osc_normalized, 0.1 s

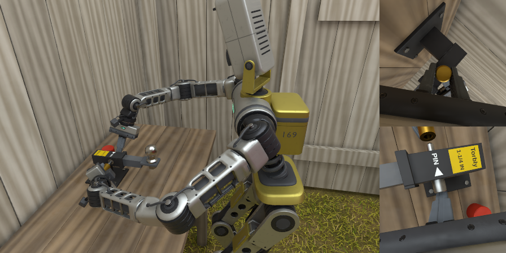R 572 -52 98, 29 28 -91, 96 -13 26, 0. L 589 77 94, 29 -93 -24, 50 -6 86, 27. Base. Camera 171 907 729, 9 -88 -47, -100 -9 -3

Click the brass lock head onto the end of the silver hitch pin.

[0.000, 0.000, 0.000, 0.000, 0.000, 0.000, 1.00, -0.005, -0.036, 0.000, -0.004, -0.008, 0.000, 1.00, 0.000, 0.001, 0.001]
